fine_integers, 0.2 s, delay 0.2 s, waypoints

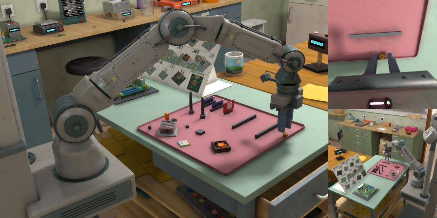R 653 -252 39, 1 0 -100, 99 14 1, 26. Base. Camera -265 -983 626, 49 77 -41, 83 -56 -6
65259,-25174,3879,20560,23711,65,2578,0,0,0

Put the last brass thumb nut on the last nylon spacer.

65006,-25179,2573,20578,23693,65,2578,9,3,1
